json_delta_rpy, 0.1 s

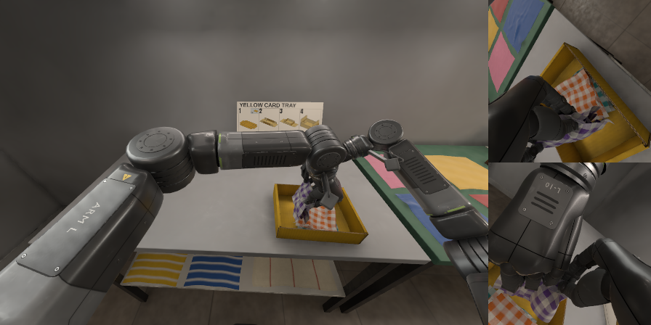R 503 -191 998, 1 31 -95, 4 95 31, 0, tips 19 40 124, 20 54 126, 8 49 126, -13 47 122, -28 49 109. L 431 -185 969, 27 29 -92, 4 95 31, 0, tips 13 -41 125, 21 -52 126, 5 -53 127, -12 -45 120, -27 -49 109. Base. Head 2 34. Camera 116 0 1363, 79 3 -62, 4 -100 0

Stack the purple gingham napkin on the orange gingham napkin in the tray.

{"right": {"position": {"x": 0.2, "y": 1.2, "z": -1.8}, "rotation": {"roll": 0.3, "pitch": 0.1, "yaw": 0.0}}, "left": {"position": {"x": 0.1, "y": 1.0, "z": -1.7}, "rotation": {"roll": 0.3, "pitch": 0.0, "yaw": 0.0}}}
